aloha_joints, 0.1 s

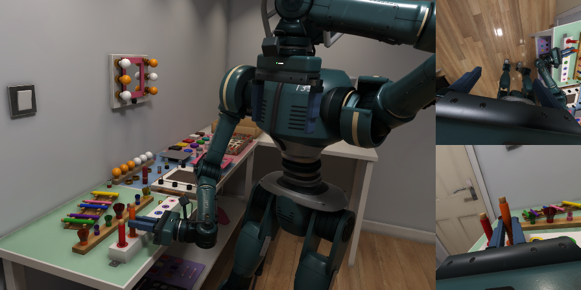R joints 15 11 -53 79 -74 -100 99, 472 -219 84, 63 -77 8, -77 -63 0, 15. L joints 133 43 -102 107 -55 98 -117, 379 173 438, 0 0 -100, 0 -100 0, 110. Torso joints 456. Base. Camera 894 517 556, -68 -68 -27, -71 70 5
[2.321, 0.754, -1.787, 1.859, -0.968, 1.716, -2.050, 1.00, 0.267, 0.193, -0.933, 1.376, -1.290, -1.742, 1.736, 0.14, 0.456, 0.000, 0.000, 0.000]

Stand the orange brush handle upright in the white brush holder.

[2.320, 0.753, -1.788, 1.859, -0.968, 1.716, -2.050, 1.00, 0.269, 0.172, -0.934, 1.297, -1.293, -1.730, 1.793, 0.00, 0.456, 0.000, 0.000, 0.000]
